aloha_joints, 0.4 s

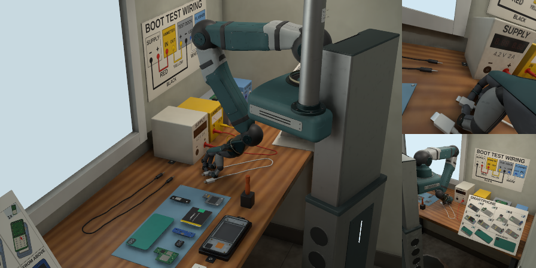R joints -18 85 128 -78 38, 370 133 816, 11 43 -90, 98 -21 2, 4, tips 19 32 106, 18 59 108, 6 44 67. Torso joints 835. Base. Camera -763 1199 1755, 66 -61 -45, -69 -72 -4
[-0.307, 1.477, 2.230, -1.355, 0.669, 0.04, 0.019, 0.032, 0.106, 0.018, 0.059, 0.108, 0.006, 0.044, 0.067, 0.835, 0.000, 0.000, 0.000]

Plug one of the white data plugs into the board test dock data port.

[-0.269, 1.366, 2.325, -1.333, 0.666, 0.00, 0.019, 0.043, 0.100, 0.021, 0.045, 0.100, 0.006, 0.044, 0.064, 0.835, 0.000, 0.000, 0.000]
